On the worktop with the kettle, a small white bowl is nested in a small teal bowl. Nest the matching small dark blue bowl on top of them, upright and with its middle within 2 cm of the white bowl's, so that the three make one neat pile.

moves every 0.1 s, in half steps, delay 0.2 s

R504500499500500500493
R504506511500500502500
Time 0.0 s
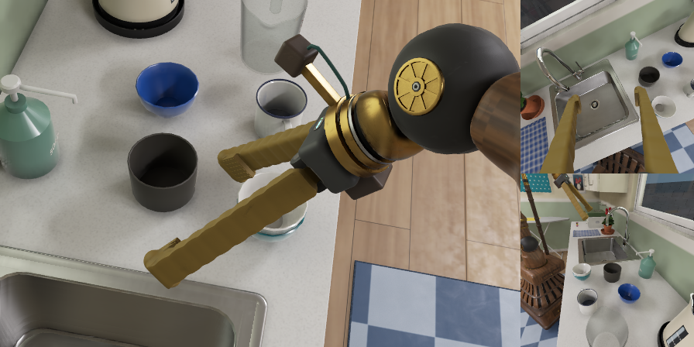C554 R498660350444581514542513590140

R503514529501500506500
R504524551500500510500
R505532570502500514500
R503542584503502517500
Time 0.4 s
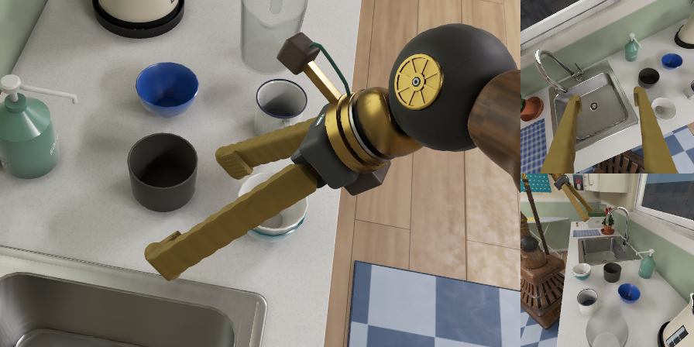C554 R498663356440579514541515590133

R503546594505504517500
R502548598508504515500
R504548600508504513500
R504548598510506512500
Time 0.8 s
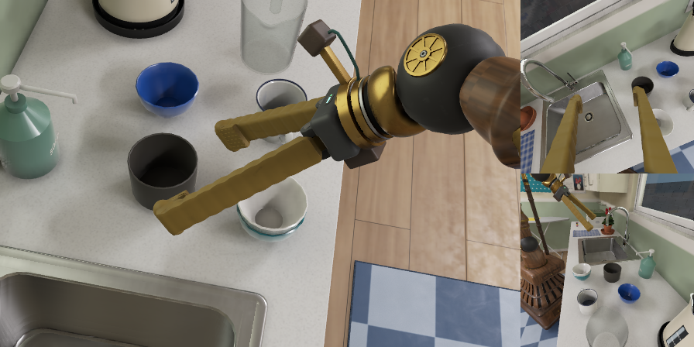C554 R498672375431571517540517590133

R502548598513508510500
R502548598513508508500
R502548598511508508500
R502546598511508506500
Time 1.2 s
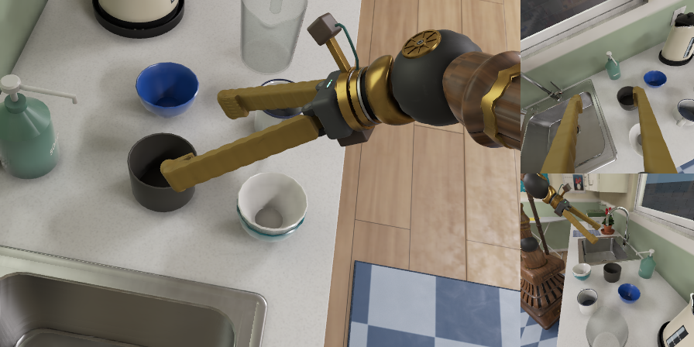C554 R497682397427564524542514590133

R502546598514510504500
R502548598514510504500
R501548595512508502500
R500548597510508500500
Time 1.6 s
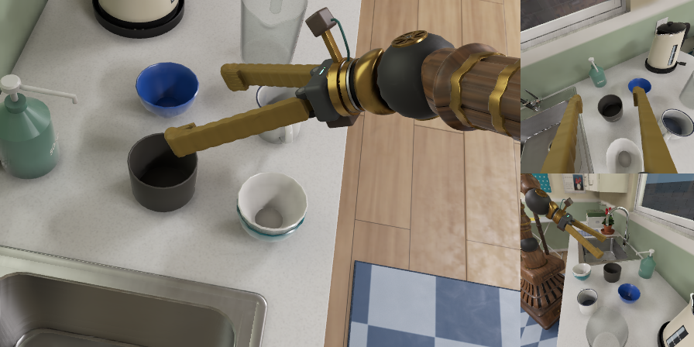C554 R497693420426558534547508588133

R498548597510508500500
R495552592510508500500
R492552588508506499500
R488548575506506499500
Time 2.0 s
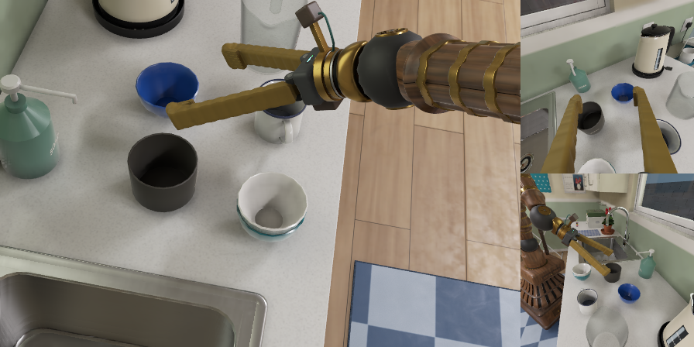C554 R496702439428557540550503586133

R484542560
R483536542
R484530526502500500500
R490518513
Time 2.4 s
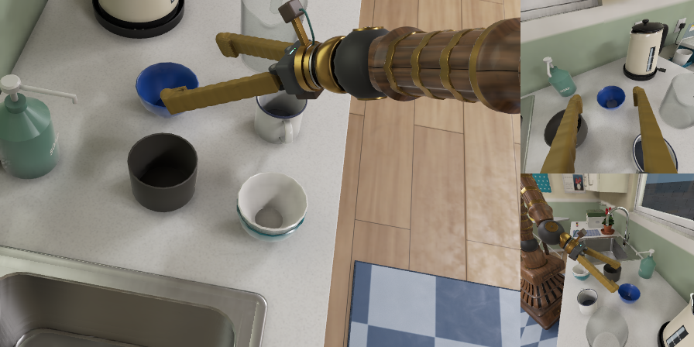C554 R492713453429556543552500585133

R497508506
hold
R502500500
hold
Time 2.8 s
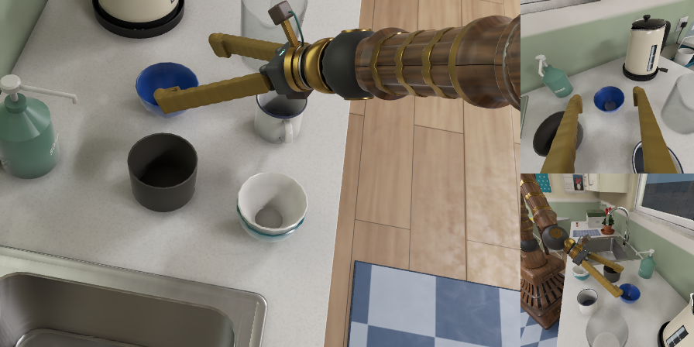C554 R491714454429556543552500585133

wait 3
R504500499
R506502499
R506502499
hold
hold
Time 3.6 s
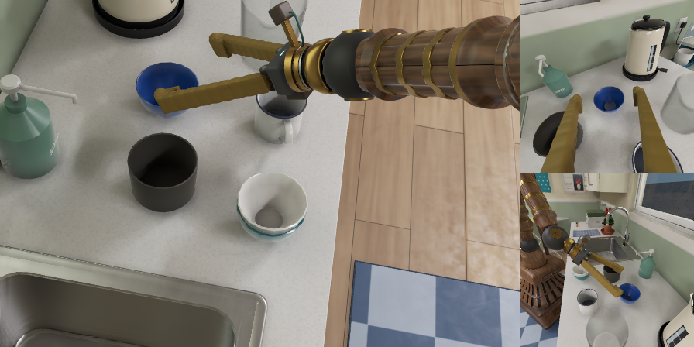C554 R491714454429556543552500585133

R502502500
R497512504
R491524509
R481538515
R474548520498498500500
